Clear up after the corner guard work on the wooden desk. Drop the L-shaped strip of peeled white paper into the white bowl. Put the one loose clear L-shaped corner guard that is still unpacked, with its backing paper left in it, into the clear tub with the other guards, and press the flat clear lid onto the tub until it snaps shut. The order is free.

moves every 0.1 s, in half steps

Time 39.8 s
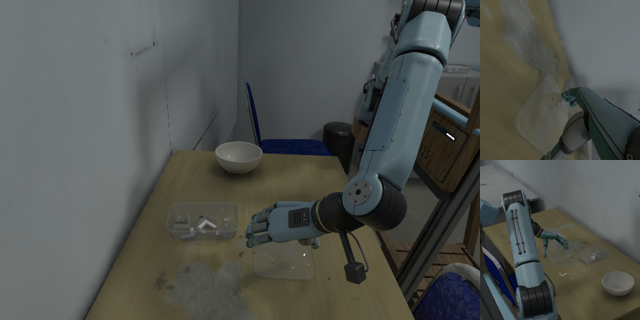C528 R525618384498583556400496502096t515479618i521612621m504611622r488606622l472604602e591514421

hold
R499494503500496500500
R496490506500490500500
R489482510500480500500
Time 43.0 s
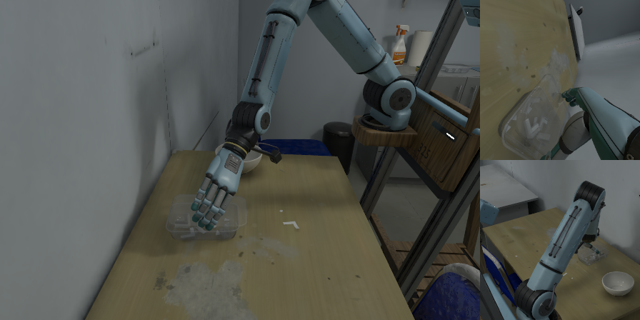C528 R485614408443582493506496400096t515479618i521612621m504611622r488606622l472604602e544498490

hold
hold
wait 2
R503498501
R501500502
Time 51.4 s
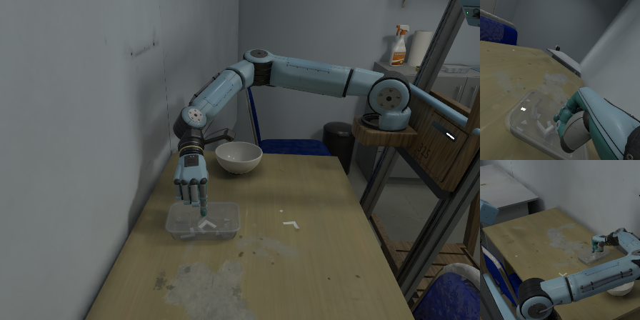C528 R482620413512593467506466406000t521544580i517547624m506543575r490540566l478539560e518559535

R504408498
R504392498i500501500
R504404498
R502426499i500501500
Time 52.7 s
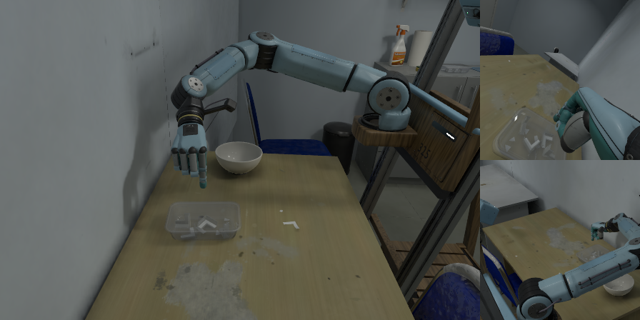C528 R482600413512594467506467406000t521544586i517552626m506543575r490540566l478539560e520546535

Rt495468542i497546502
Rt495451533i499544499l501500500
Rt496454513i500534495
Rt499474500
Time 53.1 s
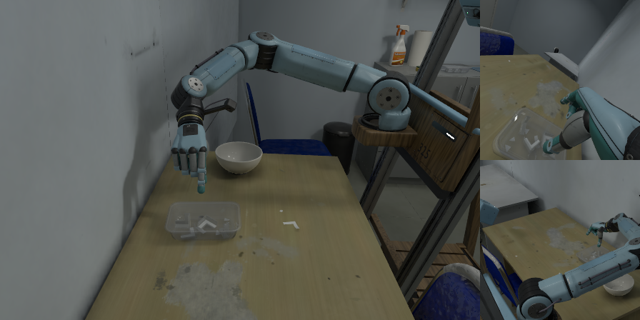C528 R482600413512594467506467406056t515499625i515597626m506543575r490540566l479539560e520546535

Rt500489498
Rt500496499
R504498498t500504501i500498501
R515498500503500501500t500509501i500494502
R536496501505498502500t500511501i500491502
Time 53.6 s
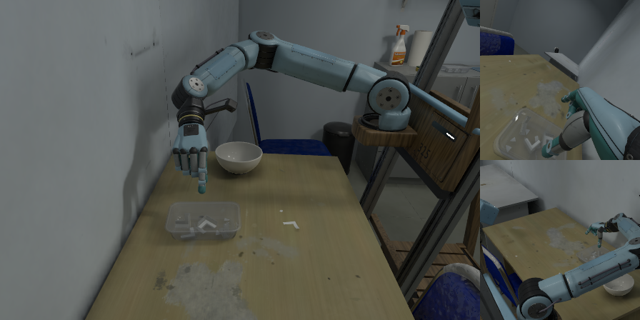C528 R483600413512594468506467406062t515496625i515601625m506543575r490540566l479539560e520545535

R568498504511496504500t500510500i500490501
R599502505514496507500t500509496i500490498
R624508506519494509500t500510490i500491493
R639518506519492509500t500511484i500491488
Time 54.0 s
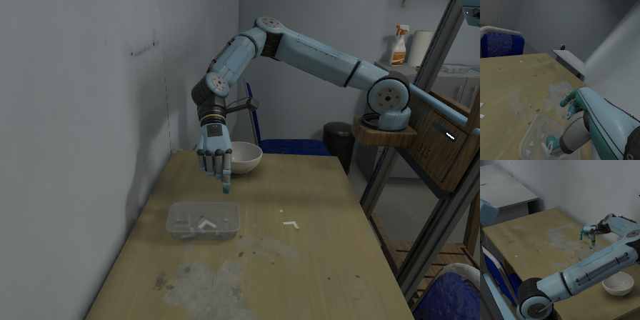C528 R495601414510596474509473404043t516508621i515588623m506543575r490540566l479539560e524535537

R647528507522492510500t500509486i500491486
R647538507522492510500t500504492i500496492
R642550507522492510500t500503497i500496494
R636562508521492508500t500501500i500498499
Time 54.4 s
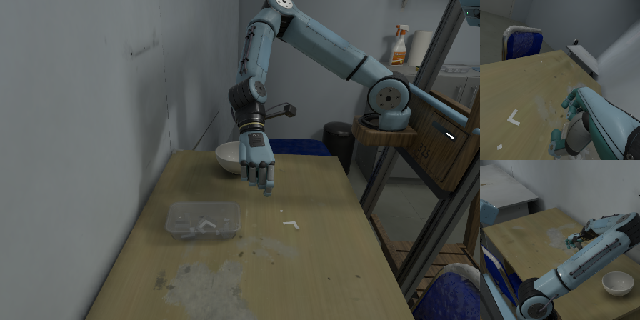C528 R520608416505599488515487402029t516517607i516578609m506543575r490540566l479539560e530519532

R622572507521492508500t500507499i501492497m500500497r500501498l500501498
R606578506519494509500t500500499i500499499m501500500r500501500l500500499
R581570504517494508500t501503499i501497498m501500500
R556554503511496506500t500497500i500503500m500500501r500500501l500500501
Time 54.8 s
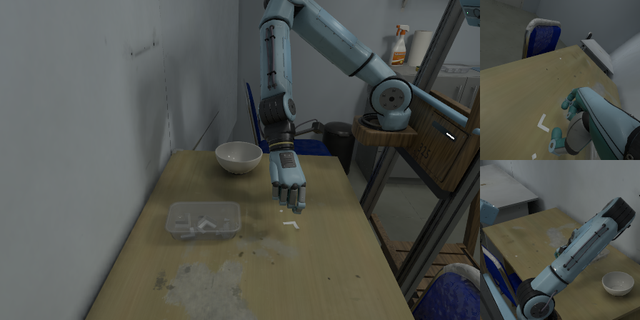C528 R536620417501600498518498402024t516520606i517574607m507543574r490541566l478539559e535508518

R532532503i500502500
hold
hold
R503500501502500499500
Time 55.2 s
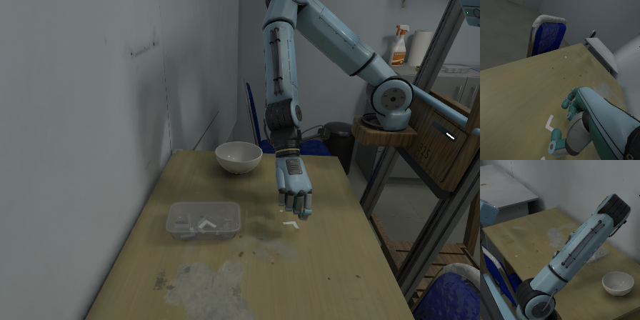C528 R538623417500600500519500402028t516517606i516577607m506543574r490541566l478539560e535506513

hold
hold
R502498499
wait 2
R502506499
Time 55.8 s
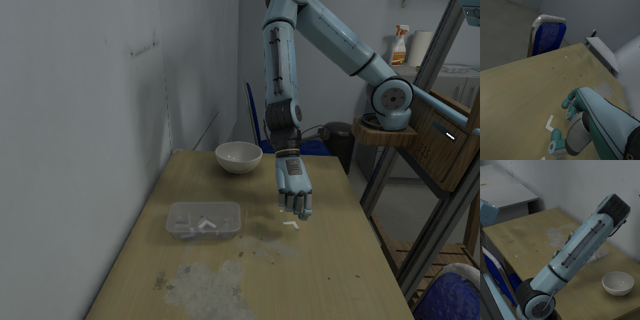C528 R538623417500600500519500402028t516517606i516577607m506543574r490541566l478539560e535506513

R502514499
R502528499
R502538499
R503544501
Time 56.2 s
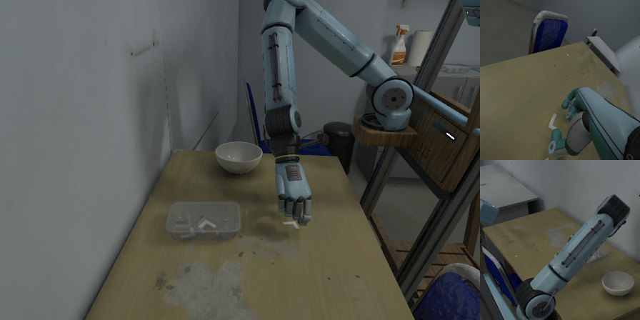C528 R538627417500600500519500402028t516517606i516577607m506543574r490541566l478539560e534508511

R503544501
R503536501
R502530499
R502520499
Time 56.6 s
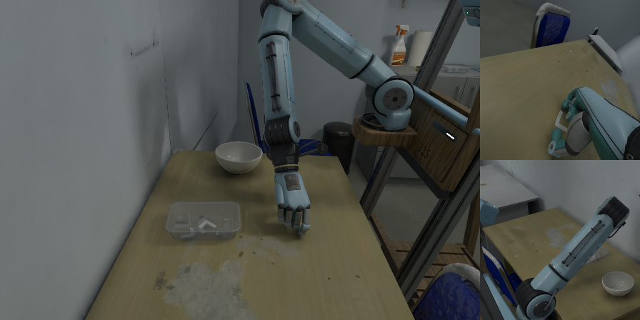C528 R539633417500600500519500402028t516517606i516577607m506543574r490541566l478539560e531511508

R502514499
hold
Rt501503500i500497501
R501508502500498500500t501505500i501493501
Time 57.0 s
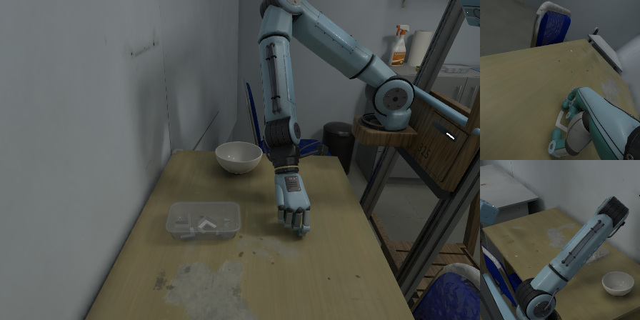C528 R539634417500600500519500402026t516518606i516575607m506543574r490541566l478539560e531511507

Ri501490501
Ri500496501
R501506502t500503500i500496501
Ri500498501
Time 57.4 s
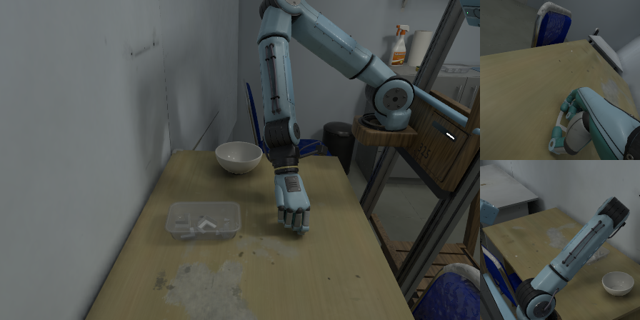C528 R539634417500600500520500402019t516522606i517568607m506543574r490541566l478539560e531512507

Rt500503500
Rt501504501
Rt501500501i500501501
Rt500502500i500498500m500500499r500500499l501500499
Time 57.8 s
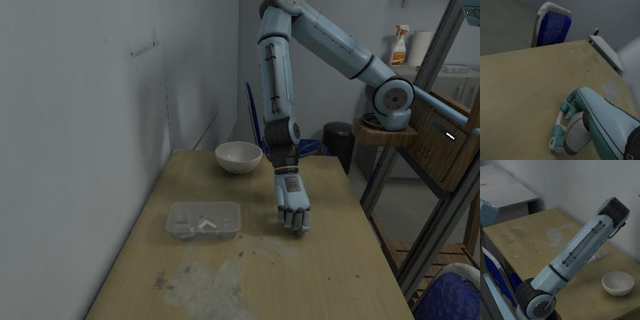C528 R539634417500600500520500402017t517524606i517568607m506543574r490541566l478539560e531512508

Rt500503499i500497499m500500497r500500497l501500497
Ri500497500
Rt500503500i500496500m500500497r500500497l501500497
R503500501m500500497r500500497
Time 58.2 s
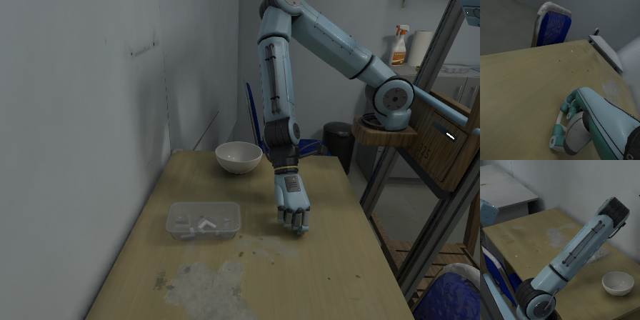C528 R539634417500600500520500402015t517525606i517567606m506544570r490541562l479539556e531512508

R503492501m500500497l500500498
R503480501m500500497r500500497l500500498
R501464502
R500446500m500500497r500501498l500501498
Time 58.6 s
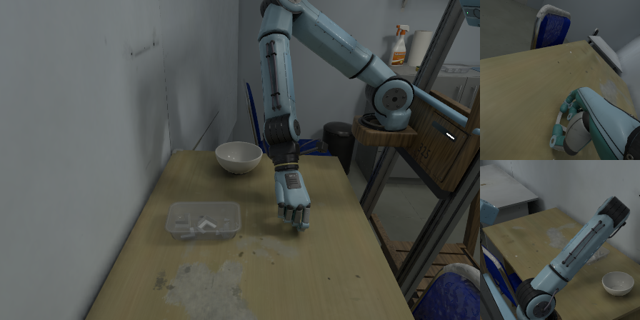C528 R539632417500600500520500402015t516525607i517566607m506544567r490540559l479539554e532511509

R502440499
R502446499
R503460501m500501499r499501499l500501499
hold
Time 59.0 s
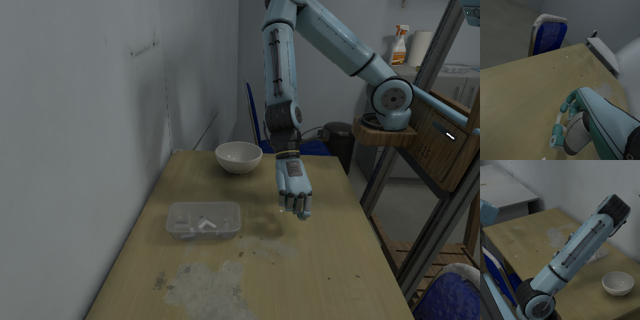C528 R538623417500600500520500402015t517526607i517567608m506544564r490542558l478541552e535507513

Rt500501499
Ri500497499m500500501l500500501
Rr500500501
hold
Rm500500501
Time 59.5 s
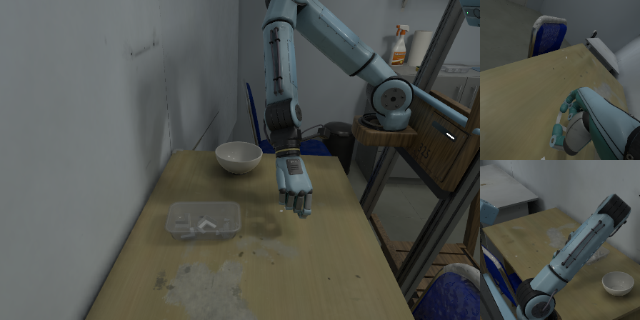C528 R539622417500600500520500402015t517526607i517567608m506544565r490542558l478541553e535506513

R497494503499502503500
R492484510500504504500
R480470527501508511500
R465456547501514517500
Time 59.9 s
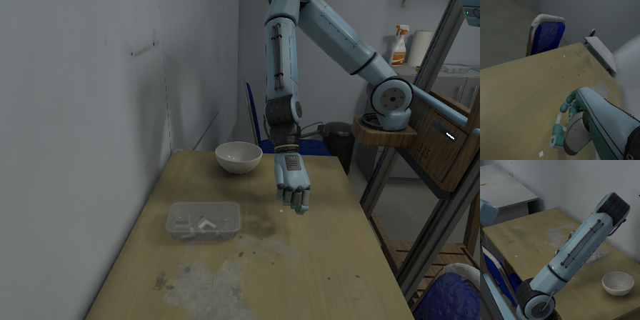C528 R536620420497600500517501402015t517526607i517567608m506544566r490542559l478541553e537504514

R449448570502518523500
R436446589502522528500
R430454605503522530500
R428462615503524530500
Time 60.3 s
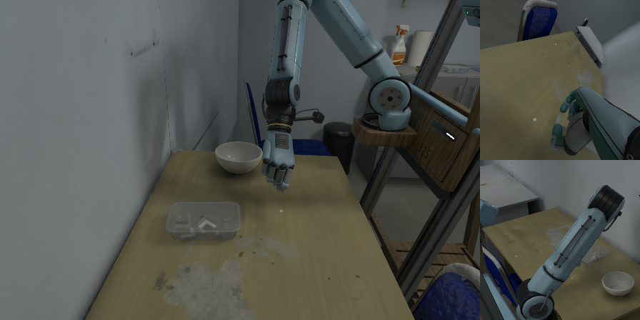C528 R526612433483598502506503400015t517526607i517567608m506544566r490542559l478541553e550492521

R429474623503524530500
R431482627504526531500
R437490631502524532500
R442498633502524532500
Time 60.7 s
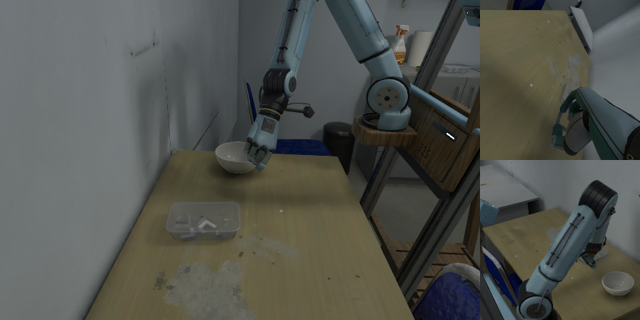C528 R514610453467594506491504400015t517526607i517567608m506544566r490542559l478541553e562484525

R447506637502526532500
R451514637504526533500
R458520634504526533500
R465526624504524531500
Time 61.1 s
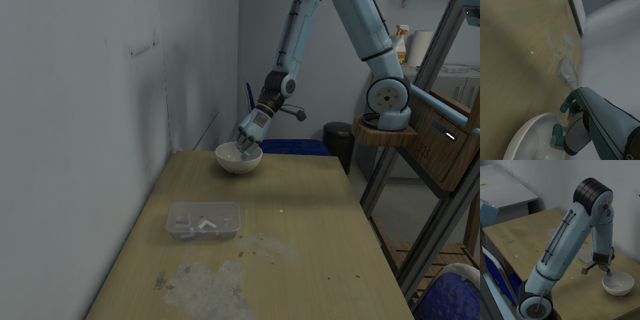C528 R505612475453587512477502403015t517526607i517567608m506544566r490542559l478541553e567481525

R472528606504522527500
R481526582503516521500
R489520552502512514500
R496510529
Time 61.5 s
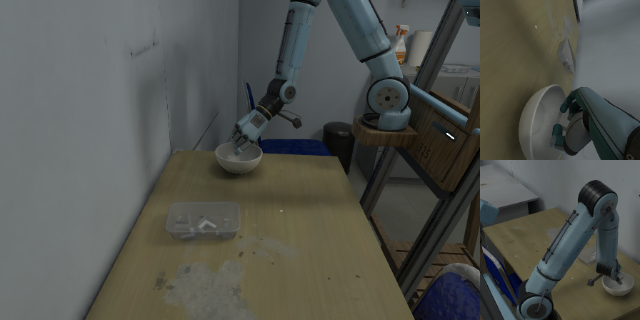C528 R501616487445582517469500405015t517526607i517567608m506544566r490542559l478541553e563483526

hold
hold
hold
hold
Rt500500499i500498499
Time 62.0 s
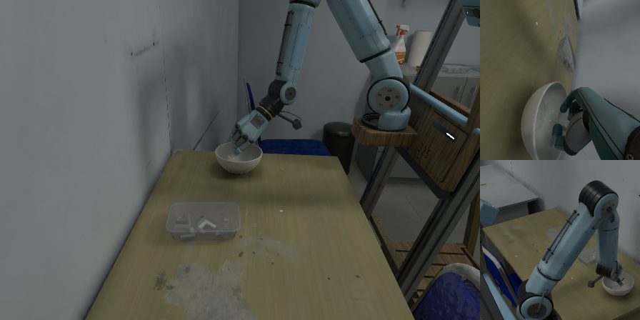C528 R501616489444581519468499405015t517526607i517567608m506544566r490542559l478541553e563483527

R502496499t500500499i500499500
Rt500499500i500501500
R502494499
R502494499i500501500
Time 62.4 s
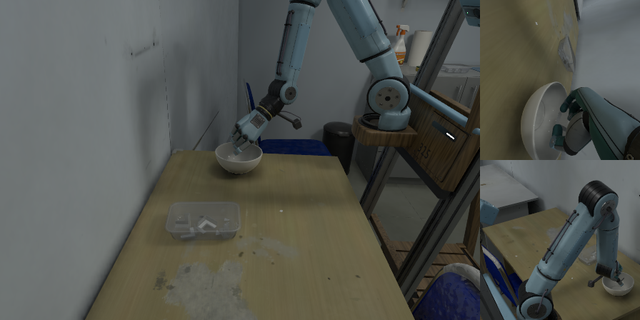C528 R501616489444581519468499405016t517525606i517567608m506544566r490542559l478541553e563483526

R502494499t500498500i500503500m500500501r500500501l500500501
Rt499495500i499506500m500499504r500500502l501498503
Rt499492501i499508500m500500505r500501503l501499504
Rt499492502i499509501m500500505r500501503l500500503
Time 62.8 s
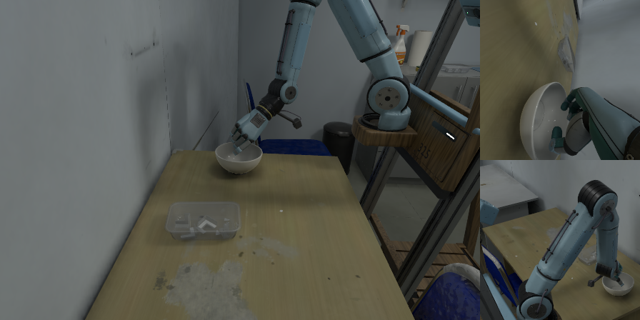C528 R501615489444581519468499405024t516520607i516573608m506544570r490542561l479540556e563483526

Ri499506501m500500504r500500502l500500502
Rr500500502l500500502
Rm500500502
R500496500t500498503i500502503r500499501
R500488500t500494508i500505508r500499501l501499501
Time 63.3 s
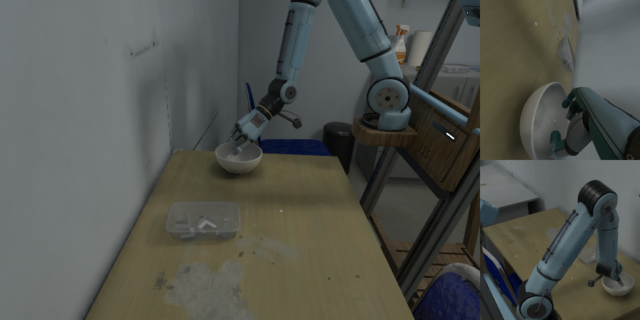C528 R501615489444581519468499405033t516514609i515580610m506544574r490542564l478540559e563483526

R502478499t500492512i500508513
R503462501t500491512i500509512r500499501
R503446503t501491507i500508507
R502434510t501491504i500509503r500499501
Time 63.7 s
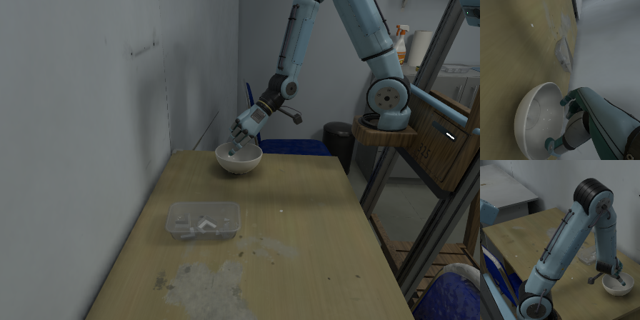C528 R501611489444581518468499405050t516503623i515592625m506544574r490541565l479539559e569480526

R503426521t501490501i500508501
R503424530t500490499i500510498
R503422534t499491498i500507498
R503424536
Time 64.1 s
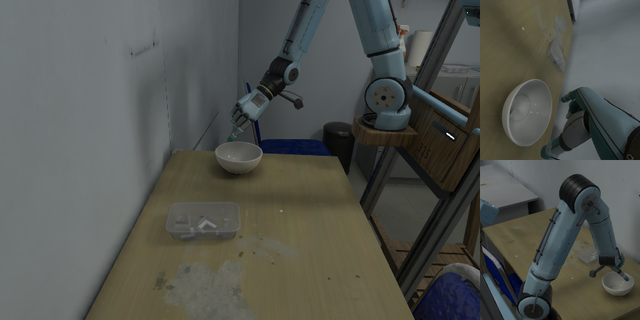C528 R501599492444581518468499405069t516490624i515604624m506544574r490540566l479539559e582473526

R503428536e581474500
R504440531
R503456525
R502474514
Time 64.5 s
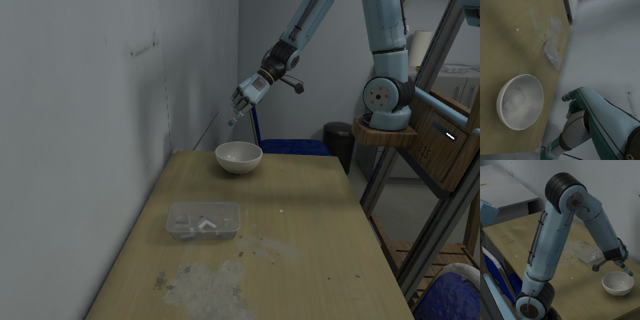C528 R501589498444581519468499405073t515487623i515606623m506544574r490540566l479539559e593470525

R503486505
hold
hold
hold
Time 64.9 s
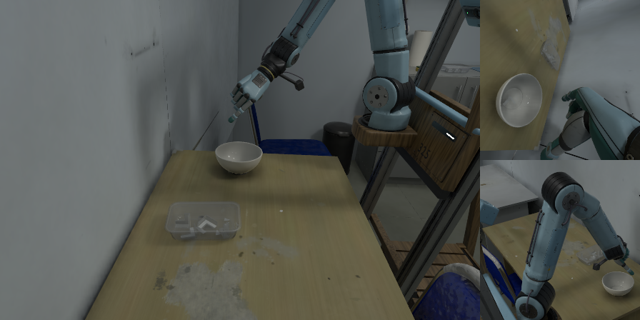C528 R502588498444581519468499405073t515487623i515606623m506544574r490540566l479539559e595469525

hold
hold
hold
hold
